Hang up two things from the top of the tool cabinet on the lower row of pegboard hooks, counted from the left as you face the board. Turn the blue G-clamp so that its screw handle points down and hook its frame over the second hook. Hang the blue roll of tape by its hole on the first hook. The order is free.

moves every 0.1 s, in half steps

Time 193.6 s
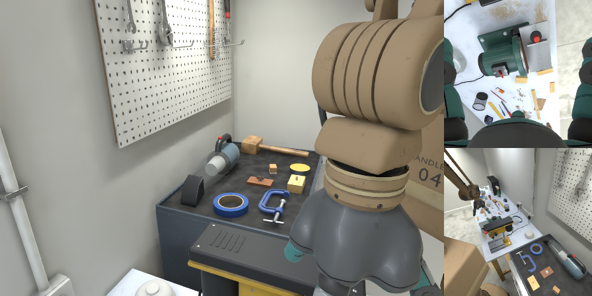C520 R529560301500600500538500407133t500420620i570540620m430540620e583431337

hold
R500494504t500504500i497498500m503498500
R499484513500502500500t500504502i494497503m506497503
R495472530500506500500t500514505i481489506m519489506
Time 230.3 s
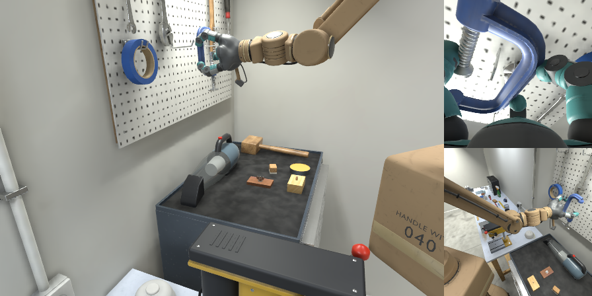C520 R486508470408507539461489409073t500429618i528516616m467519616e605442404

Rt501536497i487481487m496483498
Rt501536497i487481487m496483498
R498498501t501536497i487481487m496483498
R492498501t501536497i487481487m496483498
R481498506t501536497i487481487m496483498
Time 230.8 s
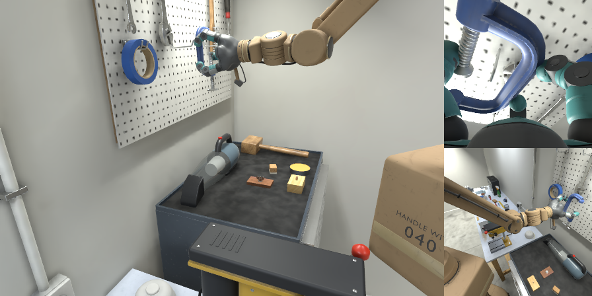C520 R485508470408507539461489409073t500429618i528516616m467519616e605443404

R467500509t501536497i487481487m496483498
R460500512t501536497i487481487m496483498
R460502512t501536497i487481487m496483498
R465504510t501536497i487481487m496483498
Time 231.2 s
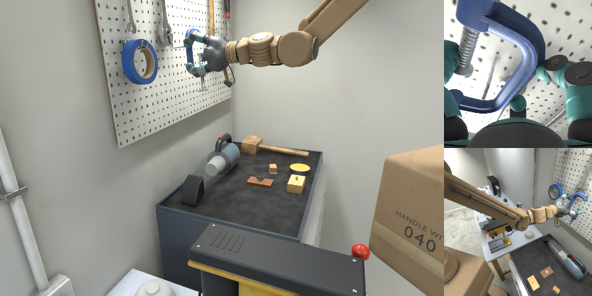C520 R476509473408507539461489409073t500429618i528516616m467519616e600446406

R473508507t501536497i487481487m496483498
R481512506t501536497i487481487m496483498
R487516505t501536497i487481487m496483498
R491518504t501536497i487481487m496483498
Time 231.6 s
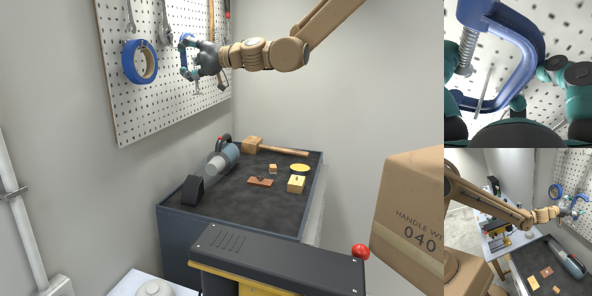C520 R472512475408507539461489409073t500429618i528516616m467519616e595450408

R491516504t501536497i487481487m496483498
R493512503t501536497i487481487m496483498
R495508504t501536497i487481487m496483498
R499504503t501536497i487481487m496483498
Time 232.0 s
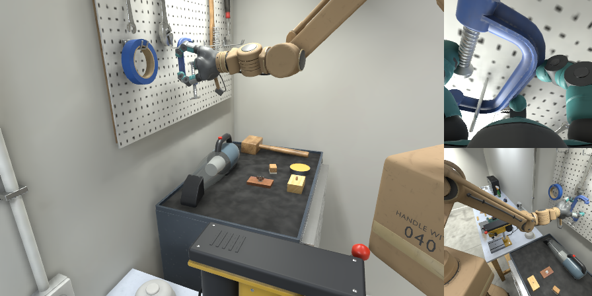C520 R470515476408507539461489409073t500429618i528516616m467519616e593452410

Rt501536497i487481487m496483498
Rt501536497i487481487m496483498
Rt501536497i487481487m496483498
Rt501536497i487481487m496483498
Rt501519501i492490494m499493500
Rt500499500i499500500m501500500
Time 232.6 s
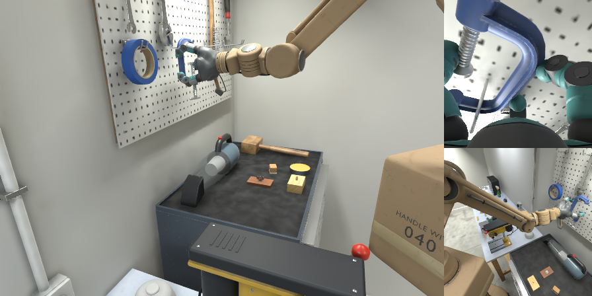C520 R470515476408507539461489409074t500429618i528516616m467519616e593453410

Ri501500500m499500500
hold
Rt500501501m498501500
Rt500500501i501500500
